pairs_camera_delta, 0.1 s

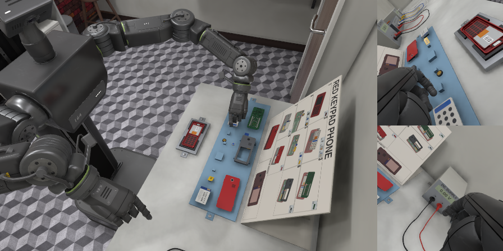R -130 180 535, 7 61 79, 93 25 -28, 61, tips 13 -11 103, 13 89 104, 5 37 63, -9 34 56, -18 33 50. L 167 -24 936, 6 61 79, 26 -77 58, 33, tips 13 -8 93, 13 -71 93, 5 -36 62, -8 -34 55, -18 -33 50. Camera 760, -7 -61 -78

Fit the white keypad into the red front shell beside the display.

R: position x=+0 y=+0 z=+0 grip=+1 thumb thumb_x=+0 thumb_y=+0 thumb_z=+0 index index_x=+0 index_y=+0 index_z=+0 middle middle_x=+0 middle_y=+0 middle_z=+0 ring ring_x=+0 ring_y=+0 ring_z=+0 little little_x=+0 little_y=+0 little_z=+0 | L: position x=+6 y=+2 z=+4 rotation rx=+0.1 ry=+3.9 rz=+3.7 grip=-1 thumb thumb_x=+0 thumb_y=+0 thumb_z=+0 index index_x=+0 index_y=+0 index_z=+0 middle middle_x=+0 middle_y=+0 middle_z=+0 ring ring_x=+0 ring_y=+0 ring_z=-1 little little_x=+0 little_y=+0 little_z=+0
